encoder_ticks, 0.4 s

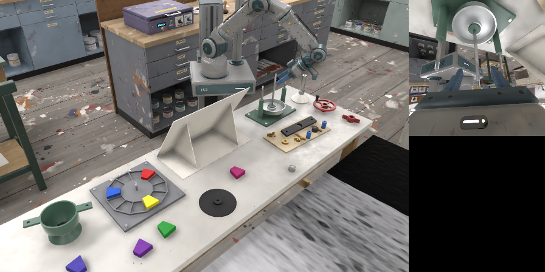R joints -42 39 18 94 -16 94 0, 315 300 202, -28 -65 -70, 92 -40 0, 66. Torso joints 542. Base. Camera 1821 -207 952, -81 7 -58, 9 100 0
1571,2495,2252,3123,1870,3115,2044,66,542,0,0,2048

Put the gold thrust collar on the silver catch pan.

1589,2480,2254,3026,1795,3221,1931,66,542,0,0,2048
